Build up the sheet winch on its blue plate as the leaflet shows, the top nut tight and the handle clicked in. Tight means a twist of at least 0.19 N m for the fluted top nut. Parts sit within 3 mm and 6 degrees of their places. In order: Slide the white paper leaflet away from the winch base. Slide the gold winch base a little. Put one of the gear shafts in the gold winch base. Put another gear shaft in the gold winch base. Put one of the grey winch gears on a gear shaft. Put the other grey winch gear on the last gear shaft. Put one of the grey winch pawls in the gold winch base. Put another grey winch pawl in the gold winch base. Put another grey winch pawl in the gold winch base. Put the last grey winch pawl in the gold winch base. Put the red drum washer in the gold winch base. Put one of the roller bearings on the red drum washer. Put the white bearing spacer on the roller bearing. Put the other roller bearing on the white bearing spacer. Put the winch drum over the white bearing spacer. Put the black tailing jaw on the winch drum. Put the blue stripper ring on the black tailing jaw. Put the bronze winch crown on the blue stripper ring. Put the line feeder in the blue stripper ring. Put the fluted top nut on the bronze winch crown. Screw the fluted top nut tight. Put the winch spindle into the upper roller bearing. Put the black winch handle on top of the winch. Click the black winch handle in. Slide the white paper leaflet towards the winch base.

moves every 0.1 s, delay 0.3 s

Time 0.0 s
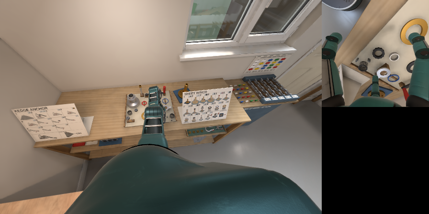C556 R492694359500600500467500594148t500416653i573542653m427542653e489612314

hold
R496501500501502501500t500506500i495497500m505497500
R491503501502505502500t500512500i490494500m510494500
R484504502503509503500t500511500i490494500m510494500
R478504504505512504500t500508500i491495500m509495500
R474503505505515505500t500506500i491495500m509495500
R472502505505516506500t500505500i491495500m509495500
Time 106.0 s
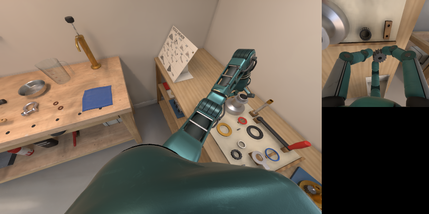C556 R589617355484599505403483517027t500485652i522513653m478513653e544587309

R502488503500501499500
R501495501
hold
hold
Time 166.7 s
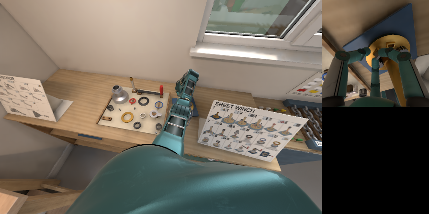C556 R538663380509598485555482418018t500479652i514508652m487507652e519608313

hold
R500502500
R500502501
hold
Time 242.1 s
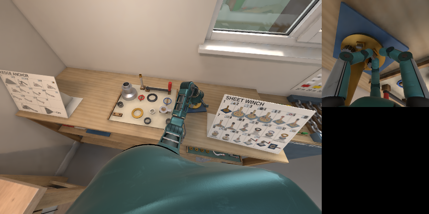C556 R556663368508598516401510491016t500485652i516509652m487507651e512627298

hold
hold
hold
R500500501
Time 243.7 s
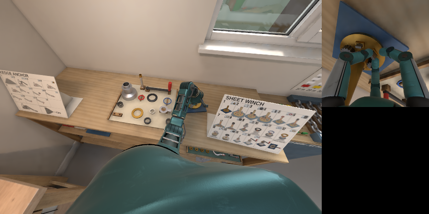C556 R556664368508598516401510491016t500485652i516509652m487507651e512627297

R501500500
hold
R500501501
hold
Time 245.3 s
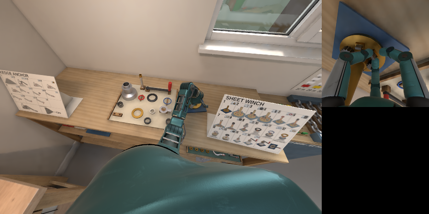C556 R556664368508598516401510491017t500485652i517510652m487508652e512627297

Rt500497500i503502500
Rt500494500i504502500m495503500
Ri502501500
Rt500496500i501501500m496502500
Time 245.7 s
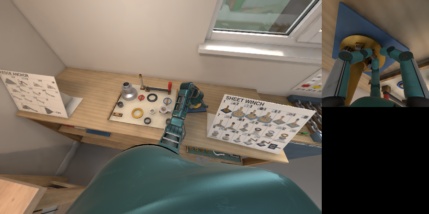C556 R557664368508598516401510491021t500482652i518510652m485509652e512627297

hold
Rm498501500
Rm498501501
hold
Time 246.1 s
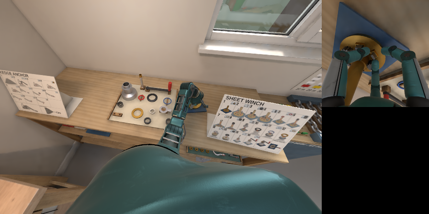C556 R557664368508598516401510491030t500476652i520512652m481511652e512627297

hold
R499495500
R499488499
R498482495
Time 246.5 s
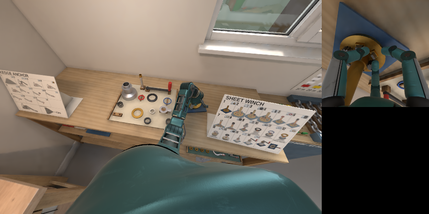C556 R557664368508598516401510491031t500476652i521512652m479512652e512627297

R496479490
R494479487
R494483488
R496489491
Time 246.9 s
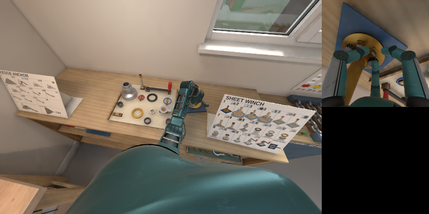C556 R556659366508598517401510491032t500476652i521512652m479512653e512628297

hold
hold
hold
R492494501500497500500t500494500i505503500m495503500
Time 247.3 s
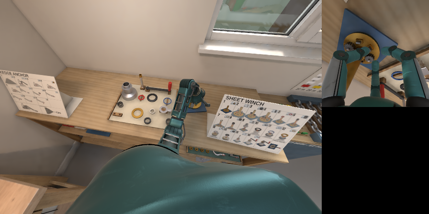C556 R554653362508598517401510491032t500476652i521512652m479512653e512629296

R481489502499494499500t500489500i510506500m490506500
R468488505498489498500t500486500i513507500m488507499
R459490508497485498500m491505500
R454493513497482499500
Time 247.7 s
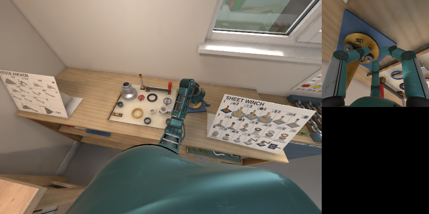C556 R552651362508598517401510488038t500472652i523513652m476514653e510629296

R452496517497481499500
R452499520497480499500
R453501522496480500500
R452503522496480500500
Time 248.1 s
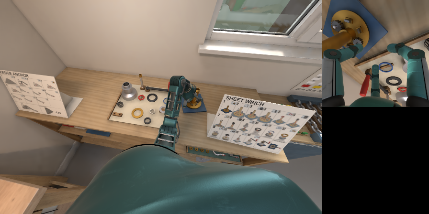C556 R535648366507599514406511467062t500461652i534520652m466520653e503629298

R451504522497480500500
R449506522497480500500
R449506521497480500500
R447507519497480500500
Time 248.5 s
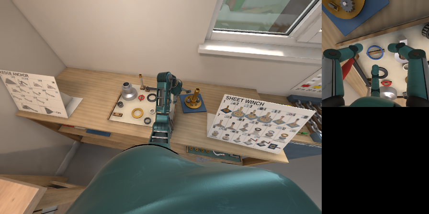C556 R515649375505599510420510441062t500460652i534520652m466520653e495626302

R446508516497480500500
R444508514497480500500
R444508512498480501500
R444509510498480501500
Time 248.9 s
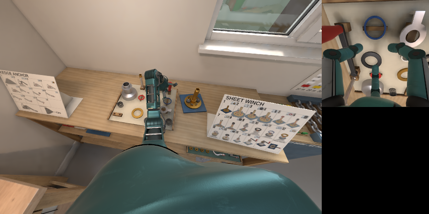C556 R494651384503600506440507420062t500460652i534520652m466520653e486622306

R447510509498481501500
R456512508498483501500
R468513507498486501500
R481515505499491501500
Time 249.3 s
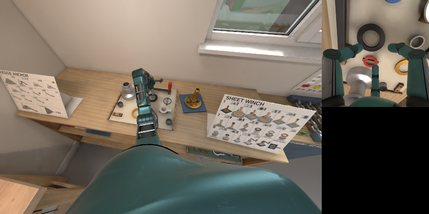C556 R470655388501600502465503406062t500460652i534520652m466520653e477616309

R491515503500496501500
R498510501500498501500
hold
hold
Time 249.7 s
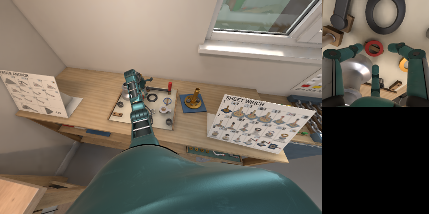C556 R459661391500600500482500402062t500460652i534520652m466520653e473613311

R500500500
R500501500
R500507500
R500513500501501499500
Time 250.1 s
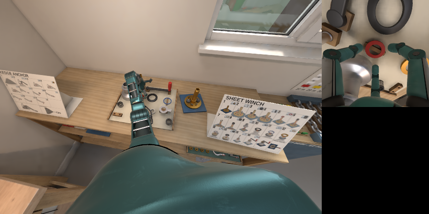C556 R458663391500600500483500401062t500460652i534520652m466520653e474613311

R500516500
R499514500
R500509500
hold
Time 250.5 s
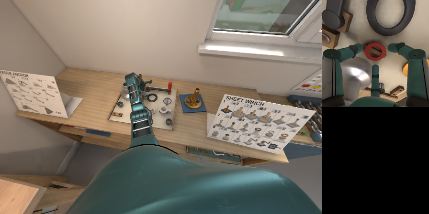C556 R458667391500600500482501402062t500460652i534520652m466520653e473614310

hold
R500500500
Rt500502500i498499500m503498500
Rt500505500i496498500m505497500
hold
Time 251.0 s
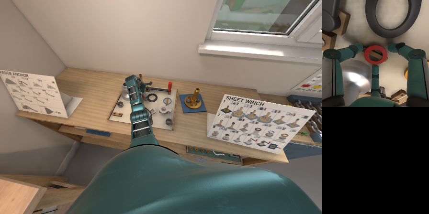C556 R458669391501600501482501402062t500460652i534520652m466520653e473614310

Rt500499500i496498500m505497500
Rt500499500i496498500m504498500
Rt500499500i496498500
Rt500503500i498499500m503498499
Rt500507498i495497498m507496497
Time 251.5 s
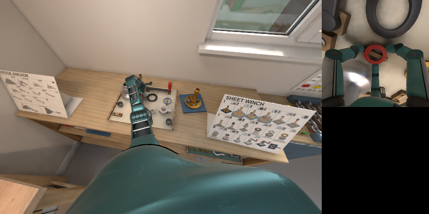C556 R458669391501600501482501402053t500462653i530517652m472516653e473614310

Rt500510498i491495497m510494496
Rt500510497i490494496m510494496
Rm509495497
hold
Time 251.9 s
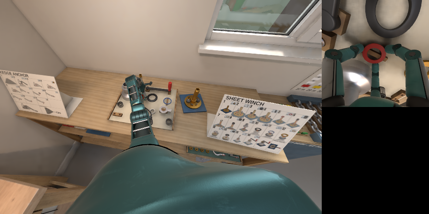C556 R458669391501600501482501402049t500463652i528516652m474515652e473614310

hold
R503490500500501500500
R507480500499502500500
R518472501499506499500
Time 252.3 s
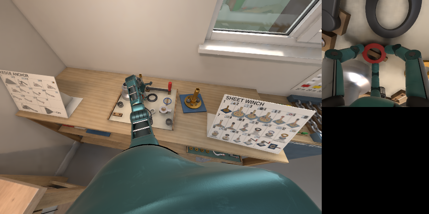C556 R458669391501600501482501402048t500463652i527516652m475514652e473614310

R529470500498510498500
R538468498497513497500
R543467497497515497500
R546468496497517498500
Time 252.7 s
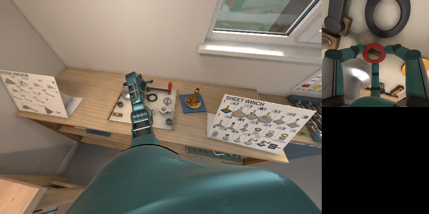C556 R463661391501600500476500403048t500463652i527516652m475514652e476613312

R547470494498518498500
R549471494498518499500
R550474493498518499500
R552477494499518500500
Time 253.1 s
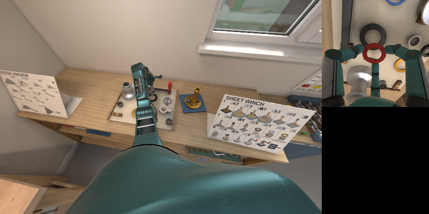C556 R481648390504600495455497411048t500463652i527516652m475514652e482610315

R552480495500518500500
R553482496501518500500
R554484495501517499500
R555486495502516499500i491494497
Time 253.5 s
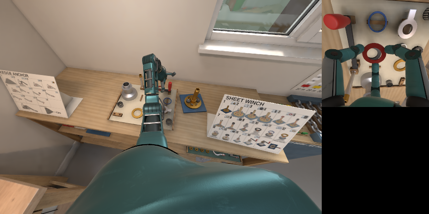C556 R502637387502600493434497425048t500463652i527516652m475514652e492607318

R555488495502515500500i491494497m508495498
R555489494503515500500i492494497
R555491493503514500500i492493497
R555493492502514499500i492493497m508495497
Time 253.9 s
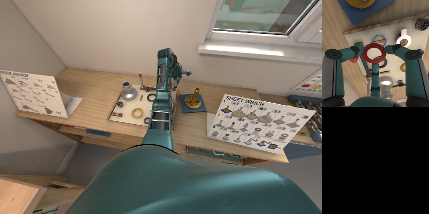C556 R524631385501600495418498443048t500463652i527516652m475514652e503603319

R553494491502514499500i492493497
R545498492502513500500i492493497
R535502494501511500500i492493497
R522509497500508500500i492493497
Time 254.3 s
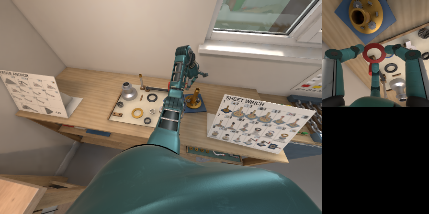C556 R547628382501600498408500461048t500463652i527516652m475514652e515599319

R511513499500505500500i492493497
R504509500i492493497
Ri492493497
R500500500i492493497
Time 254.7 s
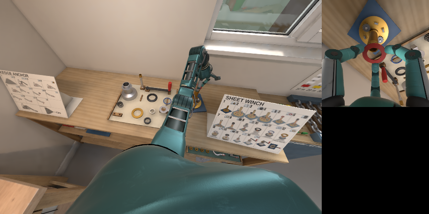C556 R560630380500600500403500475048t500463652i527516652m475514652e521597318

Ri492493497
R499501500i492493497
R499504499i492493497
R499508499501500499500i492493497
R499510499i492493497
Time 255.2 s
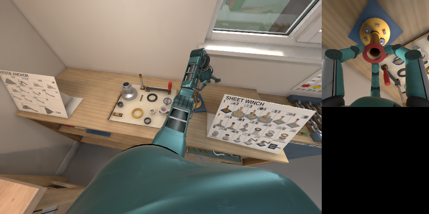C556 R560631380500600500403500475048t500463652i527516652m475514652e521597318

R499510500i492493497
R500511500i492493497
R500514500i492493497
R500515500i492493497
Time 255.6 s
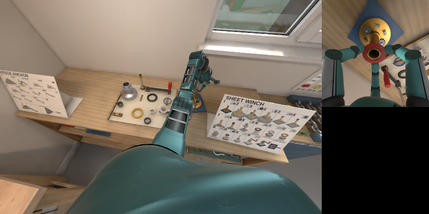C556 R560634379501600501403501475048t500463652i527516652m475514652e520600317

R500515500i492493497
R500515499i492492497
R500515500i492492497
R500515500i492492497
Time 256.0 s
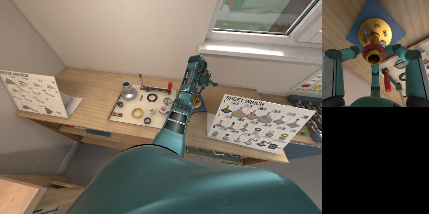C556 R560640380501600501403501475048t500463652i527516652m475514652e520602316

R500515500i492492497
R500515500i492492497
R500514500i492492497
R500514499i492492497
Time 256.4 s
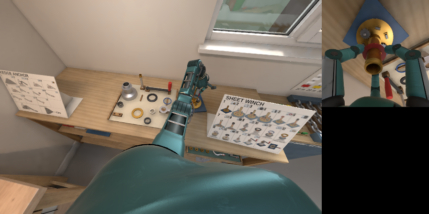C556 R560646379501600501403501475048t500463652i527516652m475514652e520604315

R500515499i492492497
R500515500i492492496
R499514500i492492496
R499508500i492492497
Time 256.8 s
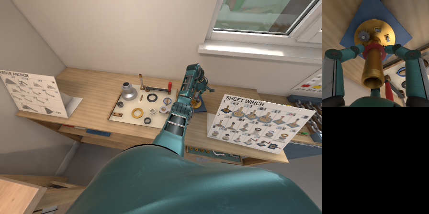C556 R560652379501600501403501475048t500463652i527516652m475514652e519606314

Rt500510497i492492497
R500500500i492492497m507496497
Ri492492497
Rt500507498i494494498m506497498
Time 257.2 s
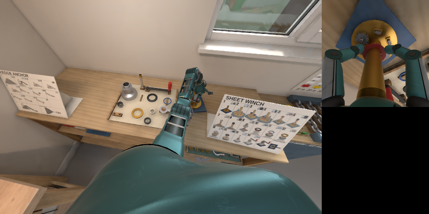C556 R560657379501600501403501475048t500463652i527516651m475514652e519607313

Rt500502500i498498500m502499500
Rt500499500i501500500m499500500
Rt500499500
Rt500498500i501501500m499501500
Rt500498500i502501500m498501500
Rt500497500i503502500m497502500
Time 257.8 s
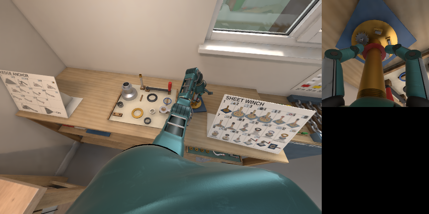C556 R560657379501600501403501475051t500462652i529517652m474515652e519607313

Rt500498500i503502500m496503500
Rt500501500i503502500m494503500
hold
hold
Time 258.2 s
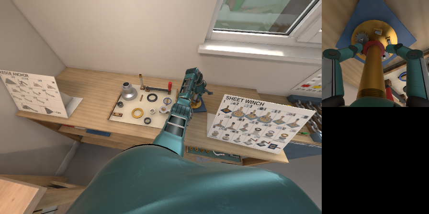C556 R560657379501600501403501475058t500459652i531518652m471517652e519607313

Ri501501500
hold
R500499500
R500498500
R500491500
R500483500
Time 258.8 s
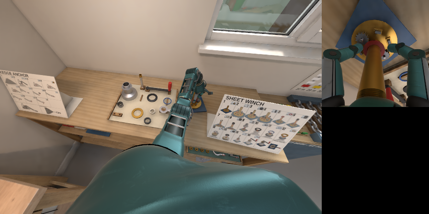C556 R560657379501600501403501475062t500460652i534520652m466519652e519607313

R500475500
R500471500
R500469500
R500468500
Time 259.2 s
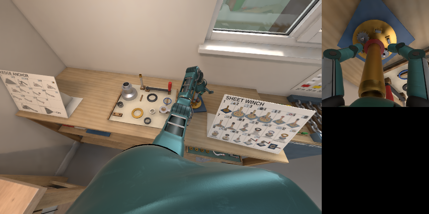C556 R560652379501600501403501475062t500460652i534520652m466519652e519606314

R500469500
R499470500
R499475500
R500481500
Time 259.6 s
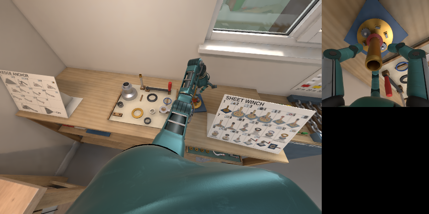C556 R560639380501600501403501475062t500460652i534520652m466519652e520601316

R500490500
hold
hold
hold
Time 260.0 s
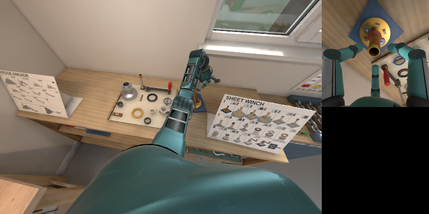C556 R560630380501600501403501475062t500460652i534520652m466519652e521598318

R490496501499497500500t500505500i496498500m504498500
R479492502498494499500
R465491503498490499500t500504500
R455492501498487499500t500503499i497498499m504498499
R446492500498484499500t500501500i499499500m501500500
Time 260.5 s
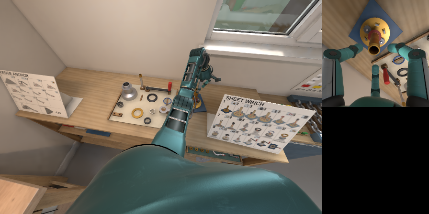C556 R557629380501600500404501473057t500463652i532519652m468518652e518598318

R443492498497483499500t500503499i497498499m503498499
R441495496497482499500t500500501i500500501m499500501
R441497495497482500500
R441500494498482500500
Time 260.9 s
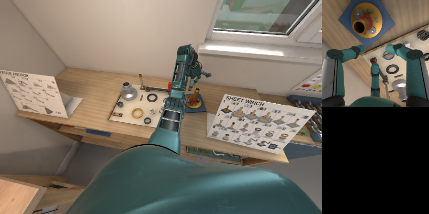C556 R539625380503600498411502455051t500466652i529517652m471517652e507603319

R442502493498482499500t500499500
R442506493498482499500
R442509493499483500500
R442512493499483500500
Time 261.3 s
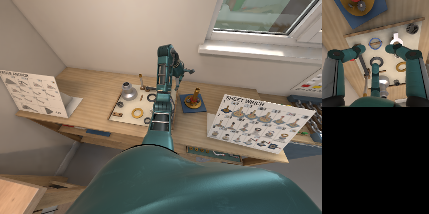C556 R514624378505600496425501433051t500466653i529517652m470517653e494609317

R443513493500484500500
R444515493500484500500
R444517493500484500500
R445519492500484500500
